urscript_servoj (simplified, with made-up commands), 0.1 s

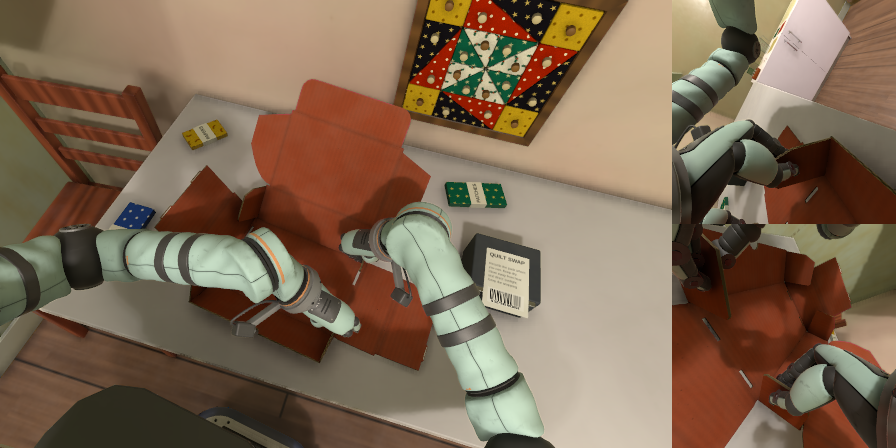R joints 47 39 -36 98 91 -87 -23, 514 -120 56, 29 -14 -95, 1 99 -14, 0, tips 11 30 104, 18 40 105, 6 40 104. L joints 53 14 -55 105 70 -83 12, 374 -128 70, 20 -6 -98, 1 100 -5, 0, tips 14 -34 104, 17 -43 106, 5 -44 105. Torso joints 254. Base. Camera 189 -165 659, 52 16 -84, 39 -92 6
right: servoj([0.8191, 0.6832, -0.6244, 1.7120, 1.5807, -1.5234, -0.3984])
right: rq_move(255)
right: set_thumb([0.011, 0.030, 0.104])
right: set_index([0.018, 0.040, 0.105])
right: set_middle([0.006, 0.040, 0.104])
left: servoj([0.9310, 0.2361, -0.9516, 1.8325, 1.2158, -1.4487, 0.2017])
left: rq_move(255)
left: set_thumb([0.014, -0.034, 0.104])
left: set_index([0.017, -0.043, 0.106])
left: set_middle([0.005, -0.044, 0.105])
set_torso([0.254])
set_base([0.000, 0.000, 0.0000])

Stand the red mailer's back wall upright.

right: servoj([0.7851, 0.6962, -0.6379, 1.7722, 1.5432, -1.5194, -0.3725])
right: set_thumb([0.018, 0.058, 0.090])
right: set_index([0.015, 0.022, 0.095])
right: set_middle([0.004, 0.034, 0.099])
left: servoj([0.9365, 0.2373, -0.9453, 1.7984, 1.1939, -1.4207, 0.1573])
left: rq_move(254)
left: set_thumb([0.016, -0.060, 0.090])
left: set_index([0.016, -0.024, 0.096])
left: set_middle([0.004, -0.035, 0.100])
set_base([0.000, 0.000, -0.0002])
